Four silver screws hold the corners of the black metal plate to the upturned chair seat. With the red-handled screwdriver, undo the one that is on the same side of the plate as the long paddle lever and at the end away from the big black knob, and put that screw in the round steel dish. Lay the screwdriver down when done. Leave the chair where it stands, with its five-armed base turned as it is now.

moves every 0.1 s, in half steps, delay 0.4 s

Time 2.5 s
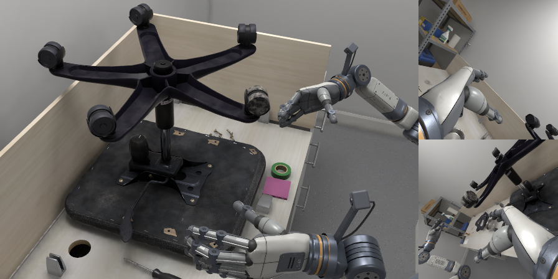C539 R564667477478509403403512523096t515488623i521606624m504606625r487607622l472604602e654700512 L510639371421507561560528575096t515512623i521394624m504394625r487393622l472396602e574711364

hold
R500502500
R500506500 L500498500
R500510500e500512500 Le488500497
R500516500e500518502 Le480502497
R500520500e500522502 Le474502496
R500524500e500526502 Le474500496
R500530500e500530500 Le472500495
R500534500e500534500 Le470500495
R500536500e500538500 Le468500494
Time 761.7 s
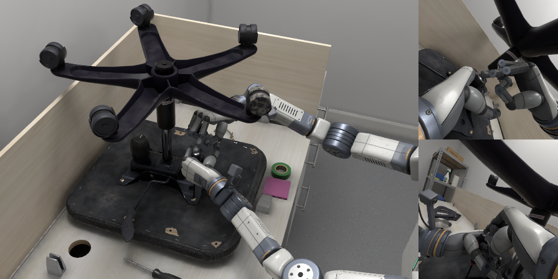C539 R500698482456570443432433470000t521544580i517551625m506544574r490540566l478539560e595702501 L500706497503494600600509498022t515500624i521463568m506463567r490461606l474447607e556708391

L476502498500442500500
L472504495500432498500
L477504494500442498500
L483504494500454498500
Ri499502500 L487504495500464500500
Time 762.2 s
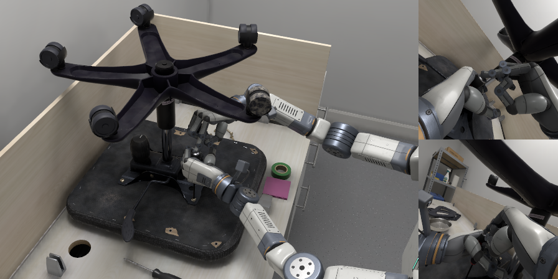C539 R500698482456570443432433470000t521544580i517551625m506544574r490540566l478539560e595702501 L496706497479494598597510521022t515500624i521463568m506463567r490461606l474447607e557707394

R500504500 L493504496500480500500t500502500i499498498m500498497
L498504500t500501500i498497498
Lt500499500m500498496
R498502500 Lt500499500i498497498m499498496
Li499502503m500502504
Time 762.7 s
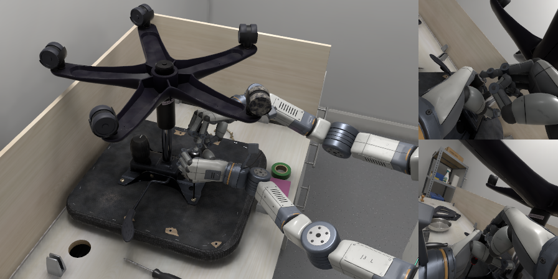C539 R500698482456570443432433470000t521544580i517550625m506544574r490540566l478539560e595702501 L489706494439496579578510561022t515500625i521462568m506463567r490461606l474447607e570705416

R498504500 Lt500502500i500502503m500501506
Li502503503m501500507
Lt500499500i502503502m501500506
Li502502502m500501502
Li500502503
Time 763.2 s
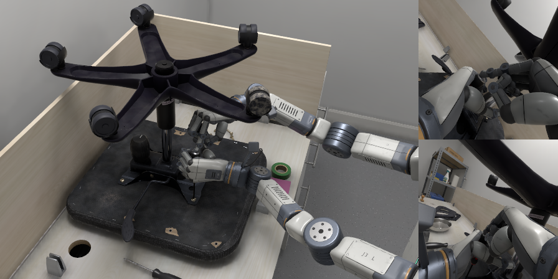C539 R500698482456570443432433470000t521544580i517550625m506544574r490540566l478539560e595702501 L489706494438496578578510562021t515500625i518462570m505464569r490461606l474447607e571704416

Ri499504501 Lt500502500
Lt500502500i499500501
Lt500500499
Ri499502500 Lt500499500
Lt500499500
Lt500501500
R499502498i499503500 L500500500
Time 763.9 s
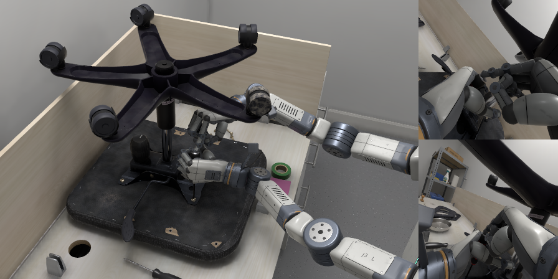C539 R500698482456570443432433470000t521544580i517550625m506544574r490540566l478539560e595702501 L489707494439495579578509561020t515500624i520466574m506465574r490461606l474447607e570705416

Ri499502500 Lt500499500
Lt500499500
Ri499503500 L501500502500506500500
R500504500 L507500506500522500500
L511498505500536500500t500501500e449512430
Ri499504500 L519498505502552500500e447506415
L527498507502568500500t500499500
R498502500 L524500504500560500500t500499500
Ri499504500 L516500500498542501500
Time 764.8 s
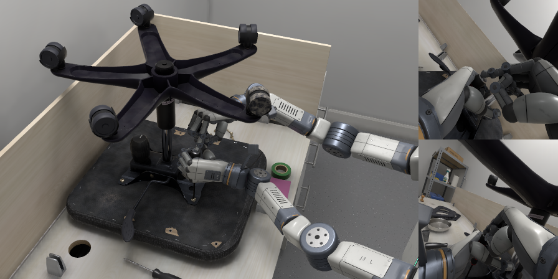C539 R500698482456570443432433470000t521544580i517549625m506544574r490540566l478539560e595702501 L491707495448495585585509553019t515500624i520466574m506465574r490461606l474447607e564707407

L513500499500530502500
L511500498500528500500t500501500e493500488
Ri499505501 L508502500500522498500e496496491
R500504500 L504502501500512500500t500501500
Lt500499500
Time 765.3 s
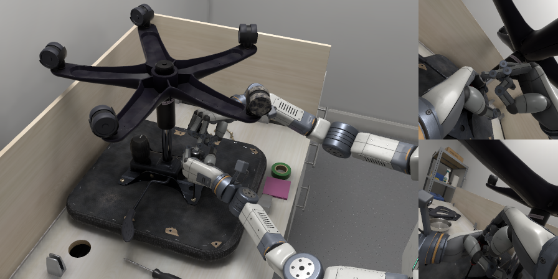C539 R500698482456570443432433470000t521544580i517549625m506544574r490540566l478539560e595702501 L498706497490495599599509511019t515500624i520466574m506465574r490461606l474447607e557707393

R500502500 L500502500500500500500t500499500
hold
Lt500501500
Ri499503500 Lt500501500i500499496m500500494
Lt500501500
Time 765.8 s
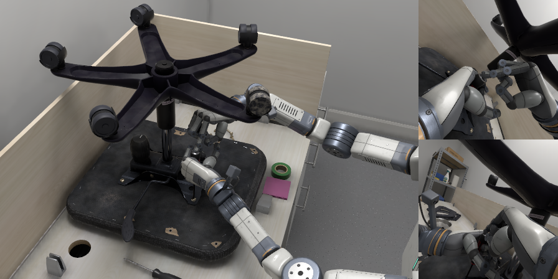C539 R500698482456570443432433470000t521544580i517551625m506544574r490540566l478539560e595702501 L500706497506494600599510495020t515500624i520466574m506465574r490461606l474447607e556707391

Lt500499500m500499495
Lt500499500m500498497
Lm500498498
Lt500501500m500497498
Lt500501500m500497498
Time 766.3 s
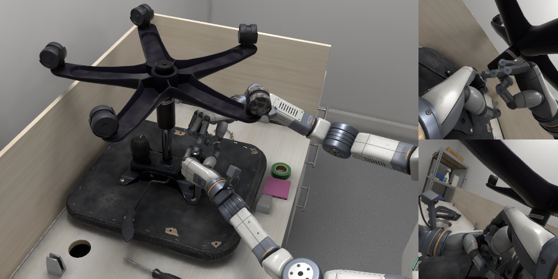C539 R500698482456570443432433470000t521544580i517551625m506544574r490540566l478539560e596702501 L500706497506495600599509495020t515500625i520465571m506465570r490461606l474447607e556707391

L498500500t500501500m499497498
Lt500499500m499498497
Lm499498497
Lm500498497
Lt500501500
Lm501497498l501501500
Ri500501500 L499500498500496500500t500501500l501501501
L494498499500486500500m502497499
L490500500500476502500t500499500m501497499e506506510
